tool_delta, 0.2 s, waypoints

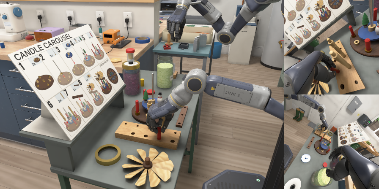R 170 297 1150, -4 100 -5, -54 -6 -84, 33, tips 14 23 124, 24 71 125, 7 71 125, -10 40 66, -22 39 59. L 50 510 683, 0 100 0, 98 0 -19, 7, tips 15 -35 124, 24 -57 126, 7 -57 125, -10 -40 62, -21 -39 56. Base. Camera 1380, -1 47 88, 100 2 0

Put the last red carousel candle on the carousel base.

R500500500500500500499t500499500i500500500r500500500l501500500 L500500490500500500493t500494498i499504499m500502499r500500499l500499498 B500500500
